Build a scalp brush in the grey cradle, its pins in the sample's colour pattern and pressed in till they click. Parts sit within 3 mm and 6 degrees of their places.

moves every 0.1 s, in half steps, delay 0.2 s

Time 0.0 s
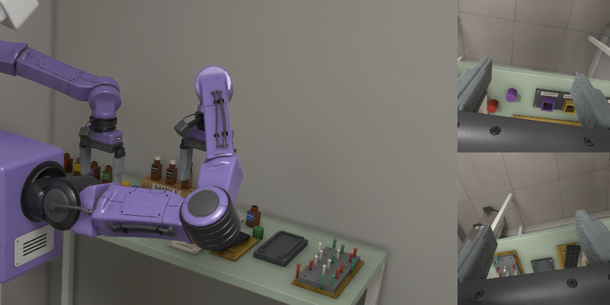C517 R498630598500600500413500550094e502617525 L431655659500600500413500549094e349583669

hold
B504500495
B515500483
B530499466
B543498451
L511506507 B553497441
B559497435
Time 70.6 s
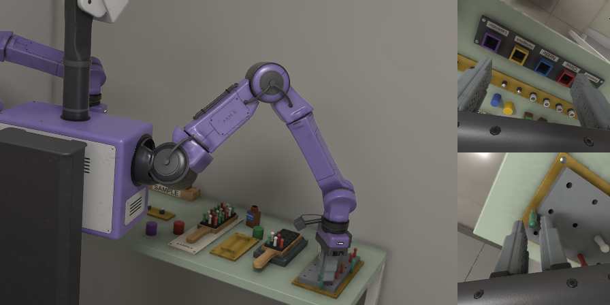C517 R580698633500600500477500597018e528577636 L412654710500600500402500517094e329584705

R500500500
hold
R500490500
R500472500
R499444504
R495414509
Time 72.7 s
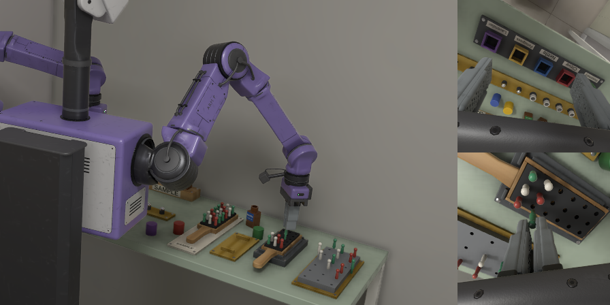C517 R559686679500600500477500597008e504572658 L412654711500600500402500517094e329584705

hold
hold
R502508499
R502516499
R500522500
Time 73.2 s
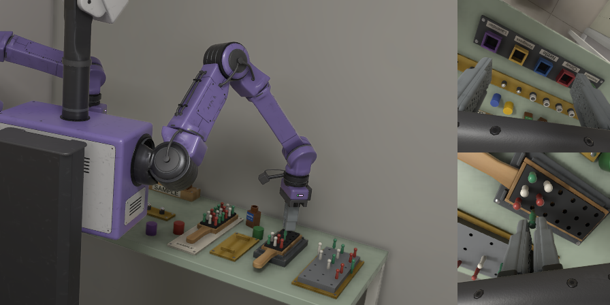C517 R559687679500600500477500597008e504572658 L412654710500600500402500517094e329584705

R500522500
R500524500
R500526500
R500526500
R502524501e507514512
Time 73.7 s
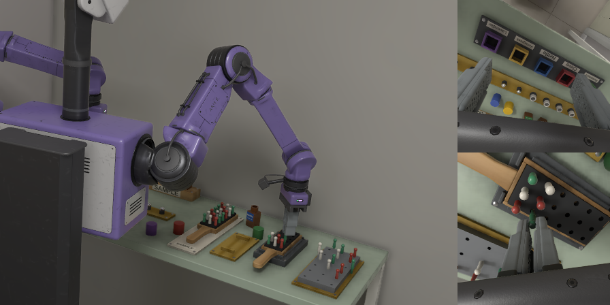C517 R559691679500600500477500597008e506574659 L412654710500600500402500517094e329584705

hold
hold
hold
hold
R500506500
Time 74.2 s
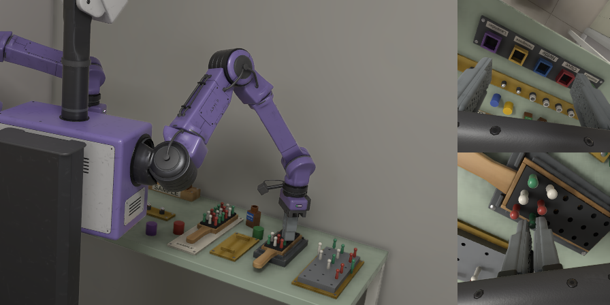C517 R559694678500600500477500597008e508576660 L412654710500600500402500517094e329584705

R500502500500500500510
R500502500500500500507
hold
hold
R498494499
R500482500
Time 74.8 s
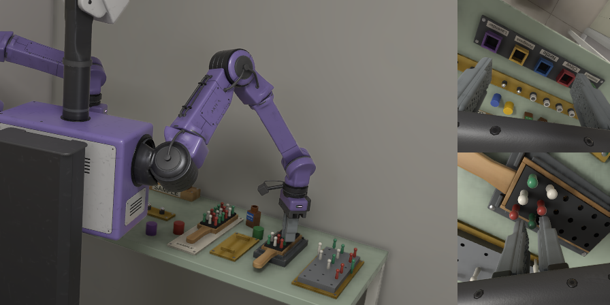C517 R559695679500600500477500597015e508576661 L412654710500600500401500517094e329584704

R506470493
R529470468
R553478440500500500503
R574492418
R584500409
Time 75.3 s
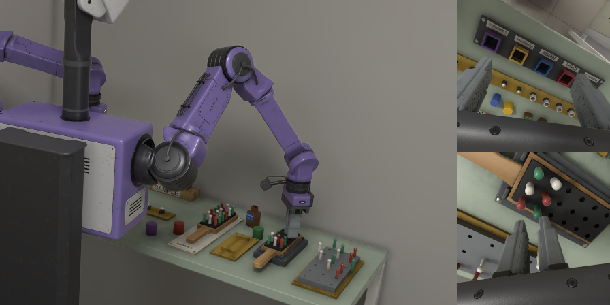C517 R562690676500600500477500597015e507574659 L412654711500600500401500517094e329584704

R587506405
R588508403
R583514406
R578520411
R562522430
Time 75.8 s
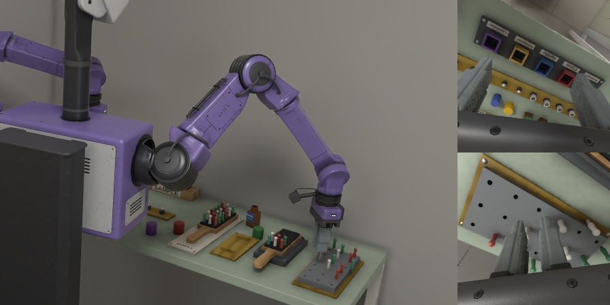C517 R580690656500600500477500597018e519575649 L412654710500600500402500517094e329584704

R544518450
R524510471
hold
hold
hold
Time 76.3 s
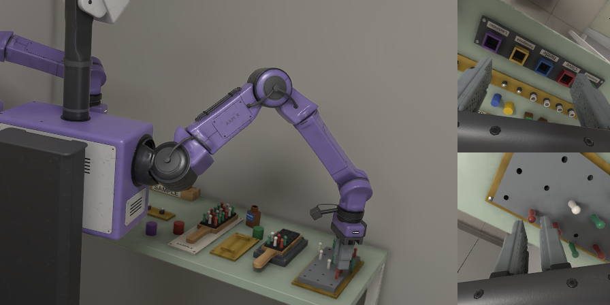C517 R591694643500600500477500597018e530581641 L412653710500600500402500517094e329584704

hold
R502508501
R501514502
R501520502
R501518502
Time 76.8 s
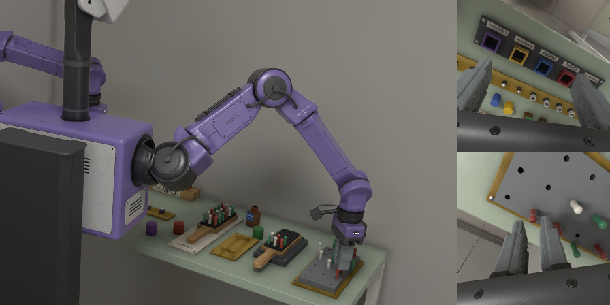C517 R591695643500600500477500597018e530581641 L412654710500600500401500517094e329584704

R500514500
hold
hold
hold
R500498500500500500481
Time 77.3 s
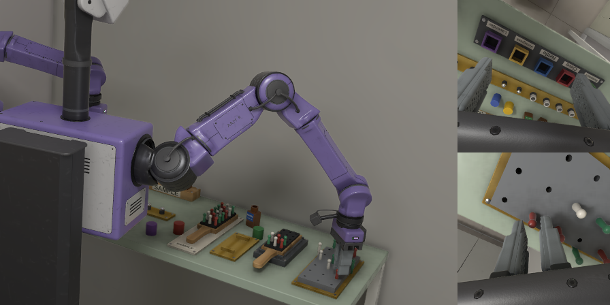C517 R591698643500600500477500597018e532583642 L412654710500600500402500517094e329584704

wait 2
R500500500
R500498500
R500484500
R499462502
R497430503
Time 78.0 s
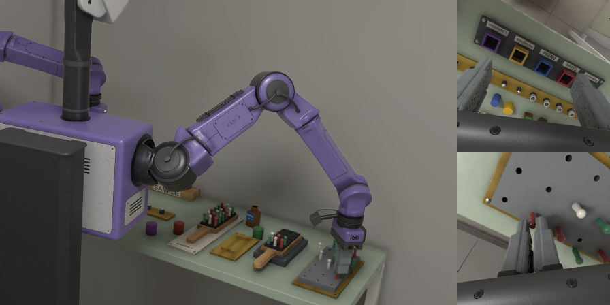C517 R591698643500600500477500597009e532583641 L412654710500600500401500517094e329584704

R489410511e450454507
R465422538
R438452568
R422480591
R413494601
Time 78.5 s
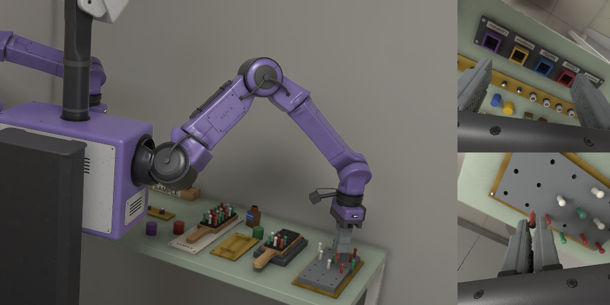C517 R588683647501600500477500597009e524576643 L412653710500600500401500517094e329584705

R412500603
R411502602
R411502600
R411502600
R416504598
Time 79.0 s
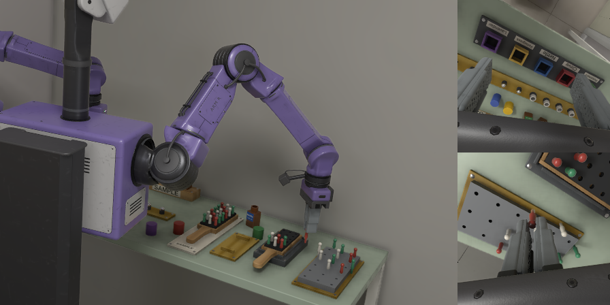C517 R569682669501600500477501597009e510571653 L412654710500600500401500517094e329584705

R425510588
R449522561
R473530532
R491526510
hold
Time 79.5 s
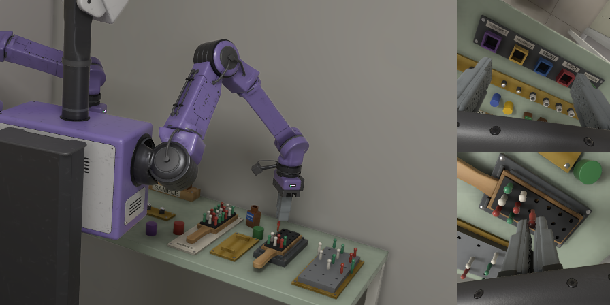C517 R554684687500600499477501597009e498571661 L412654711500600500402500517094e329584705

R500504500500500500500
hold
hold
R500508500e498506508
R501516498
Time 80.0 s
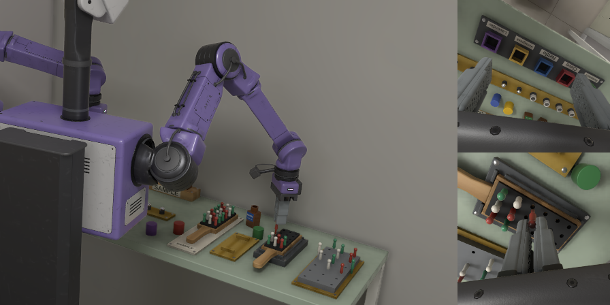C517 R553687688500600500477500597009e499573662 L412654710500600500402500517094e329584704

R501522498
R500522500
R500524500
R500526500
R500526500
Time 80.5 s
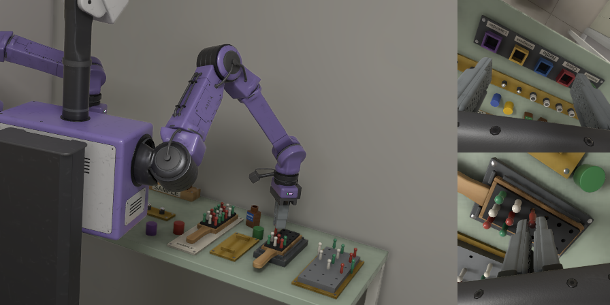C517 R553690688500600500477500597009e500575664 L412654710500600500401500517094e329584704

R500524500
R500520500
R500516500
hold
hold
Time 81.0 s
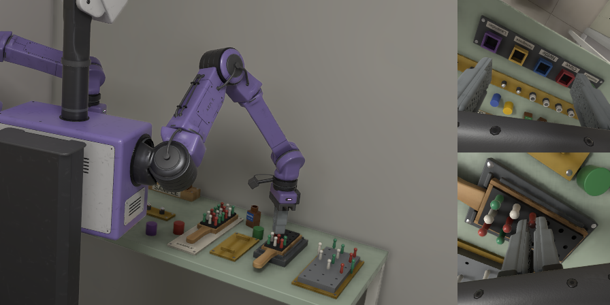C517 R553694688501600500477500597009e502577665 L412653710500600500402500517094e329584704

R500506500
R498502499500500500510
R498502499500500500507
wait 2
R500494500
R500484500
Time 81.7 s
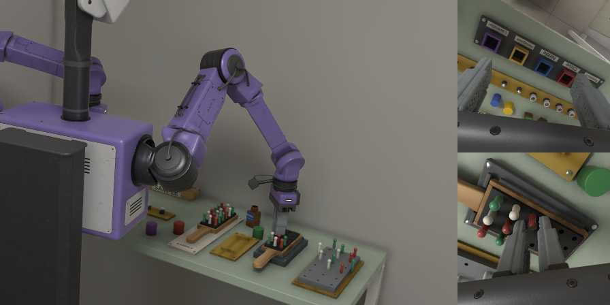C517 R553695688500600500477500597016e502577665 L412654710500600500401500517094e329584704

R507472496500498500500
R530472473500494500500
R558478447500488500503
R580488426500484500500
R591498417500482500500
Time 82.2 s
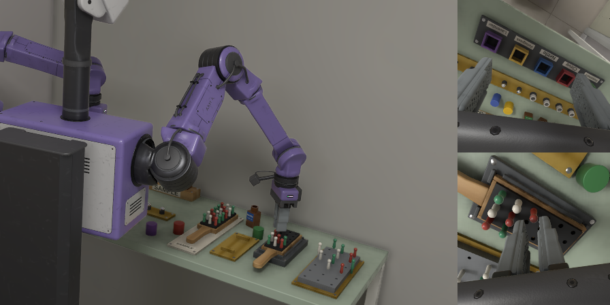C517 R554691687501600500476500597016e501575663 L412654711500600500401500517094e329584704

R595504416500480500500
R593510415498482499500e570518463
R591516417498486499500e567526466
R585520421
R568520438
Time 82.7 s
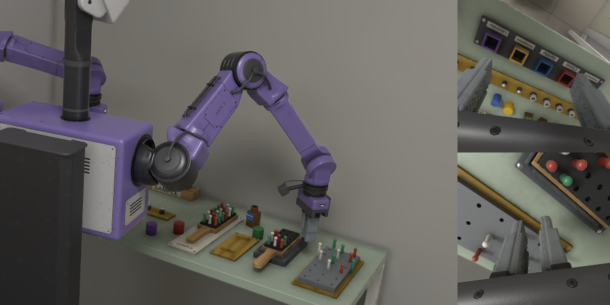C517 R573690670500600500463500593019e516576654 L412653710500600500402500517094e329584704

R547516455
R525510476
hold
hold
hold
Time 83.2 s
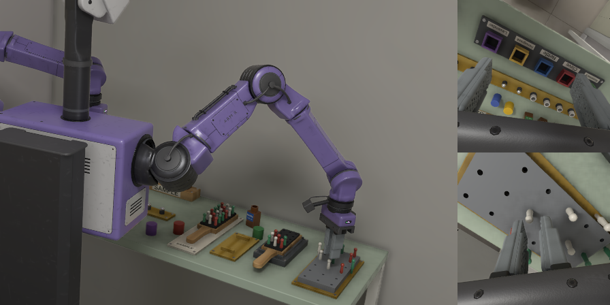C517 R587694657500600500460500592019e526581648 L412653710500600500402500517094e329584704

hold
R500508500
R501516498
R501520498
R501520498
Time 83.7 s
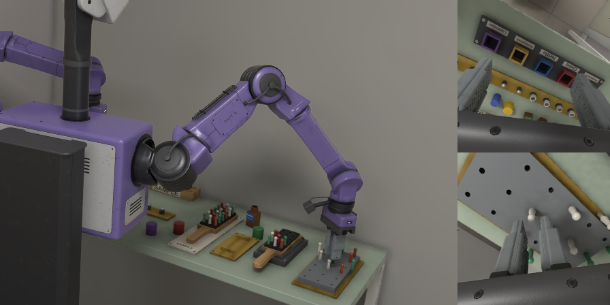C517 R587694657500600499460501592019e527581648 L412654710500600500401500517094e329584704

hold
R500506500
hold
R500500500500500500481
hold
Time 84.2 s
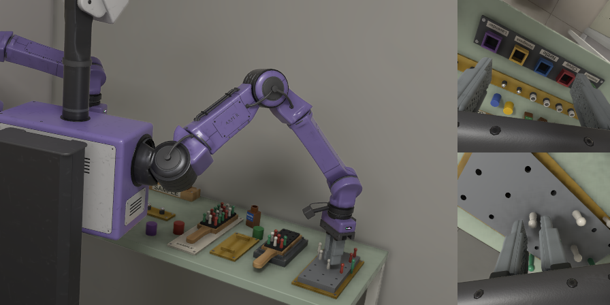C517 R587698656500600499460501592019e528583648 L412654710500600500402500517094e329584704

R500500500
hold
R500498500
R500486500
R500466500
R498436501
R492414506500502500500
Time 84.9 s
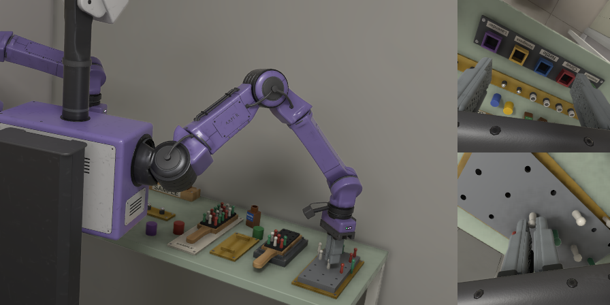C517 R587697656500600499460501592009e528583648 L412654710500600500401500517094e329584704

R468422529500506500500
R442446553500510500500
R422474574500512500500
R413490584500514500500
R410500590499516502500
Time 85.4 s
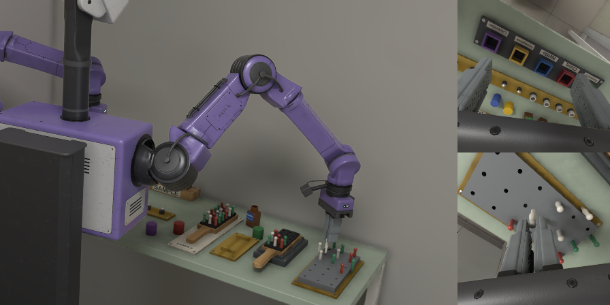C517 R583683660501600500463501593009e519575649 L412653710500600500401500517094e329584705

R408502587501516502500e432494546
R414506581501514502500
R426512569502512501500
R450524549500508500500
R472530526
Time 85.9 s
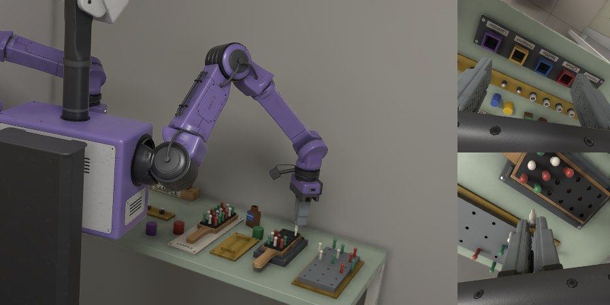C517 R564682679501600500473501596009e504572658 L412653710500600500401500517094e329584704

R491526510
hold
hold
hold
hold
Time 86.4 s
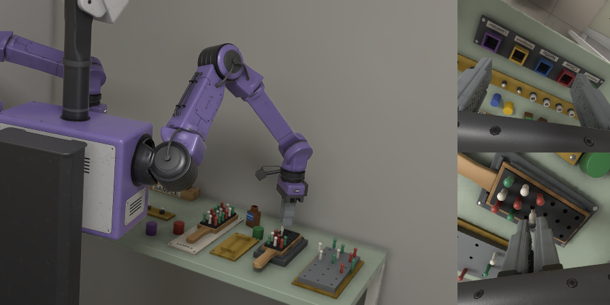C517 R557687686501600499477501597009e501574663 L412654710500600500402500517094e329584704

R500506500
R501514498
R501522498
R500524500
R500526500
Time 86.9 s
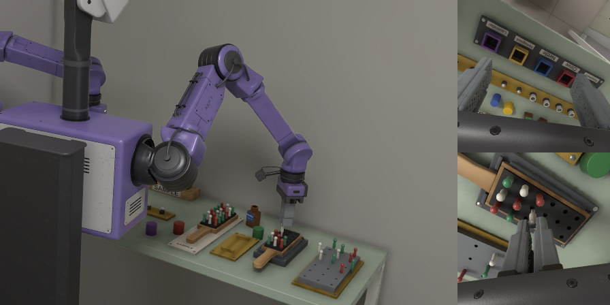C517 R557688686501600500477501597009e501574663 L412654710500600500402500517094e329584705

R500526500
R500526500
R500522500
R500518500
hold
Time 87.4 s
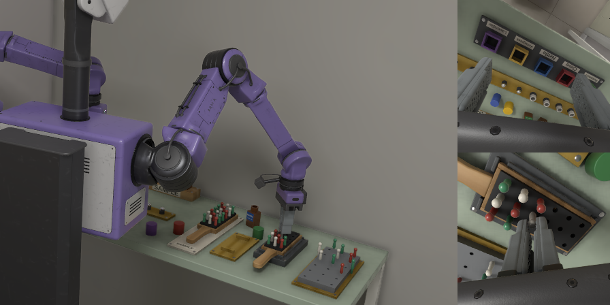C517 R557693686501600499477501597009e504577664 L412654710500600500402500517094e329584704

hold
hold
R500506500
R500502500499500502510
R500500500499500502507
R500496500
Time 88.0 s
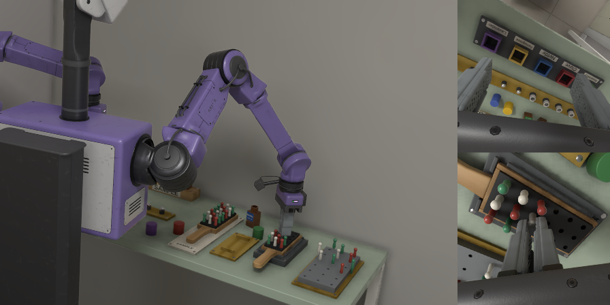C517 R557694686501600500477501597012e504577665 L412654710500600500402500517094e329584705

R501480498
R508466492
R542468474
R579482453
R606498437500500500503
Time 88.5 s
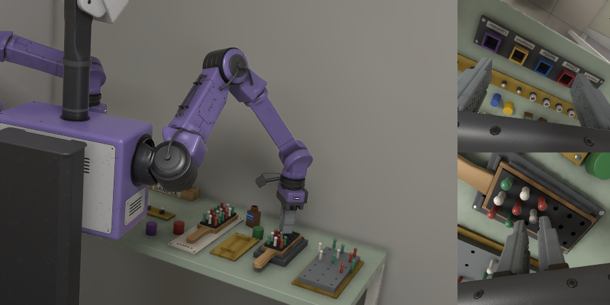C517 R558691685500600500477500597016e504576664 L412653710500600500401500517094e329584704

R618506430
R618514430e580536472
R609520432e578544473
R587522445e564540478
R562520461e546532483
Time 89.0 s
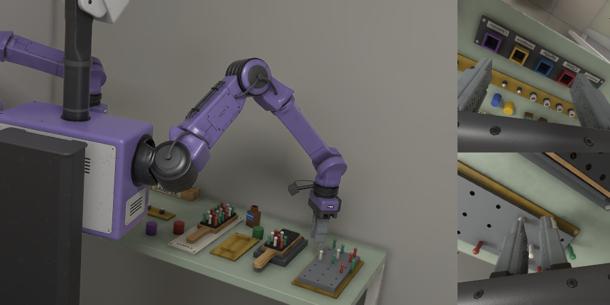C517 R581691671500600500477500597019e518580657 L412653710500600500402500517094e329584704

R535512478e525518490
Re509508496
hold
hold
hold
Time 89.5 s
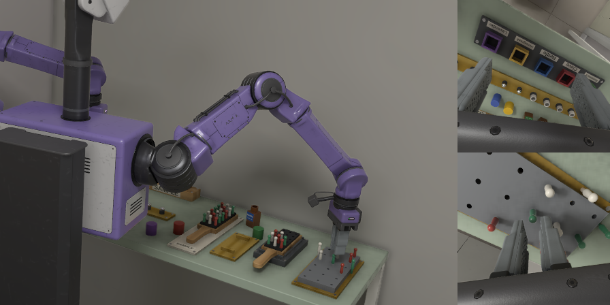C517 R592694665500600500477500597019e527586654 L412654710500600500402500517094e329584705

R502508501
R502514501
R502520501
R500520500
R500514500
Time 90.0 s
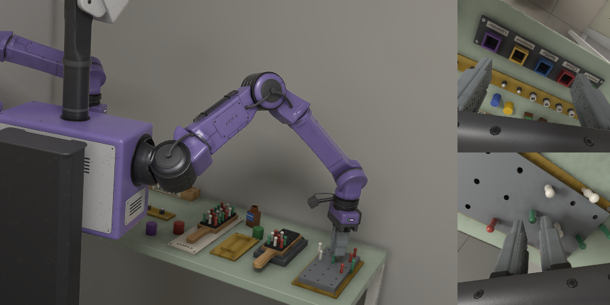C517 R592695665500600499477501597019e528587654 L412654710500600500401500517094e329584705

hold
hold
hold
R500500500502500501481
hold
hold
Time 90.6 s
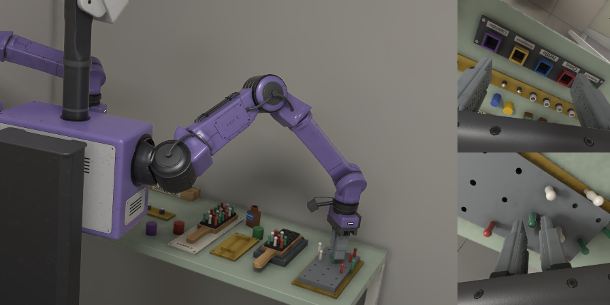C517 R592698665500600499477501597019e529588654 L412654710500600500401500517094e329584705

hold
R500490500
R500474500
R498446501
R493416502
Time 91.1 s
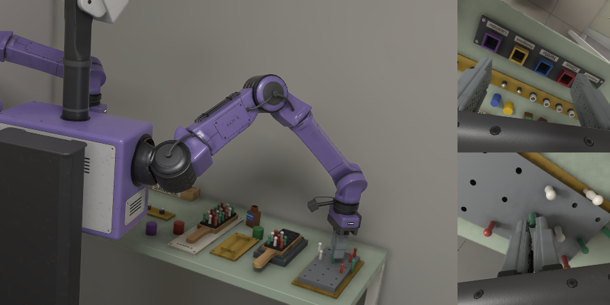C517 R592697665500600500477500597009e529588654 L412654710500600500402500517094e329584705

R471412515
R436436539
R404468557e421460531
R389490568
R386500569
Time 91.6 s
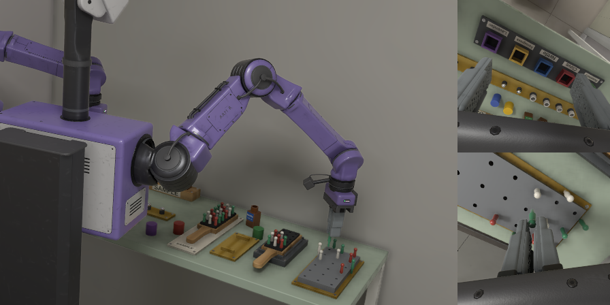C517 R585682669500600501477499597009e521579653 L412653710500600500401500517094e329584705

R394506565
R414516551
R446530531
R476532514
hold
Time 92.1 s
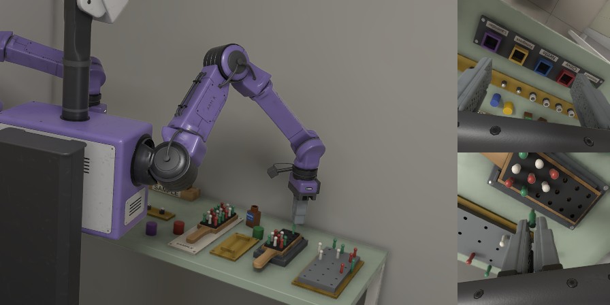C517 R563683682501600500477500597009e504573660 L412654710500600500401500517094e329584704

hold
R500502500
hold
hold
R500508500
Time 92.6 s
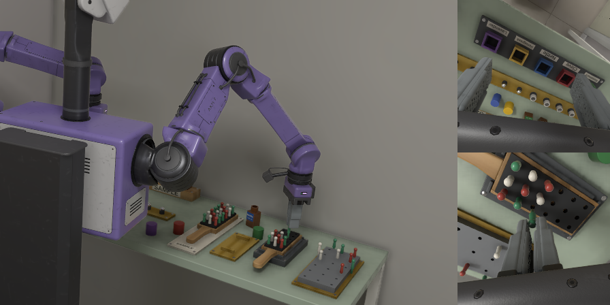C517 R562687683500600500477500597009e504574661 L412654710500600500402500517094e329584704

R502516501
R502522501
R502522501
R500524500
R499526498
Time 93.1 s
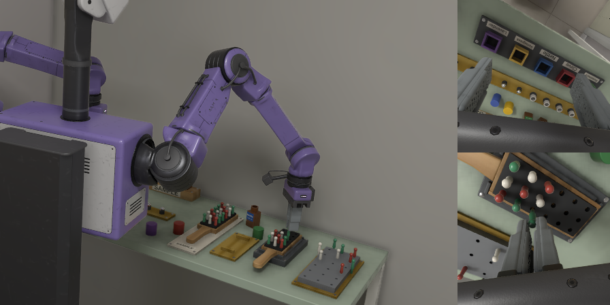C517 R562689683500600500477500597009e505576662 L412654710500600500402500517094e329584704

R499526498
R500524500
R500520500
hold
hold
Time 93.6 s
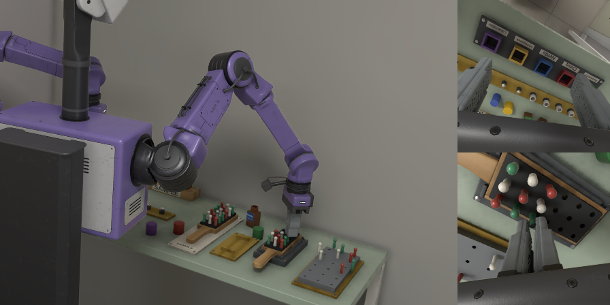C517 R562694683500600500477500597009e508578663 L412653710500600500401500517094e329584704

R500506500
R500502500500500500510
R498502499500500500507
R500496500
R500482500
R507468496
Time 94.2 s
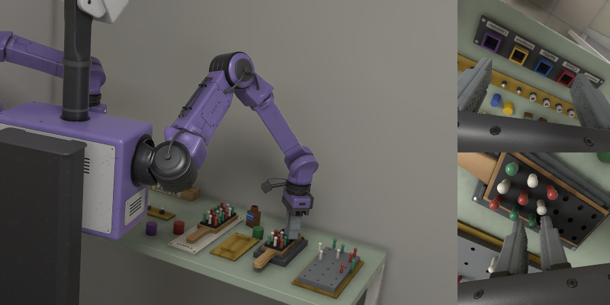C517 R562695683500600500477500597016e508578663 L412654710500600500401500517094e329584704

R537468479
R573478459
R600492444500502500503e559520481
R612500437
R615506435
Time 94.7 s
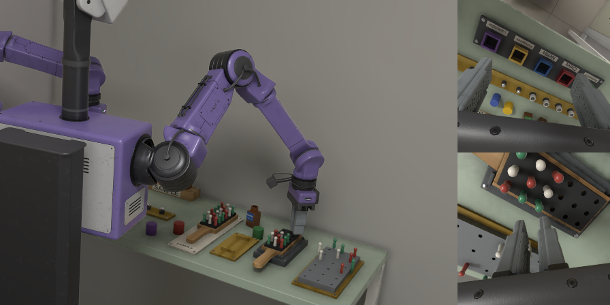C517 R567690681500600500477500597016e510577660 L412654710500600500401500517094e329584704

R615508435498500499500
R612516437
R605520441
R586522450
R561518467501500498500
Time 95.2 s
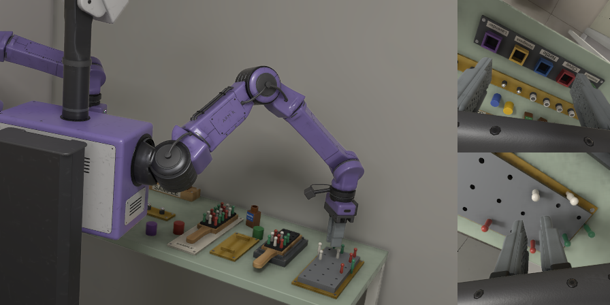C517 R591691667499600500477500597019e526585654 L412654710500600500402500517094e329584705

R532510482
R512502493
hold
hold
hold
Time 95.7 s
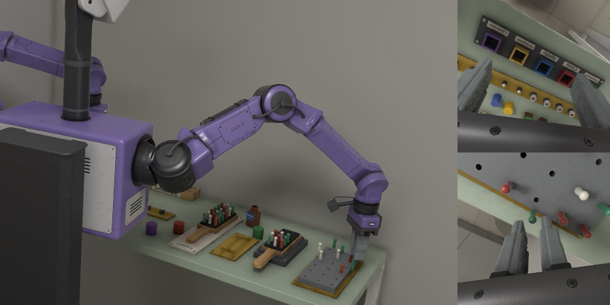C517 R604694659500600500477500597019e535592650 L412654710500600500402500517094e329584705

R502508501
R502514501
R502520501
R500520500
R501516498
